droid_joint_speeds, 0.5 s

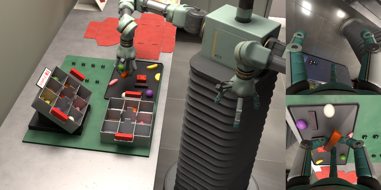R joints 96 89 -98 134 -126 107 -81, 298 -410 120, 0 0 -100, 2 -100 0, 27, tips 0 -22 147, 18 11 146, -18 11 146. L joints 116 48 -90 112 -111 126 -69, 419 233 311, 0 0 -100, 0 -100 0, 142, tips 0 82 147, 71 -41 147, -71 -41 147. Torso joints 402. Base. Camera 1588 746 1259, -63 -51 -59, -65 76 4

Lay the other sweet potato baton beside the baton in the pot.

[0.07, -0.75, -0.03, -0.37, 0.14, -0.07, -0.31, 0.91, 0.000, 0.000, 0.000, 0.000, 0.000, 0.000, 0.000, 0.000, 0.000, 0.00, 0.00, 0.00, 0.01, 0.00, 0.00, 0.00, 0.00, 0.000, 0.000, 0.000, 0.000, 0.000, 0.000, 0.000, 0.000, 0.000, -0.001, 0.000, 0.000, 0.000]
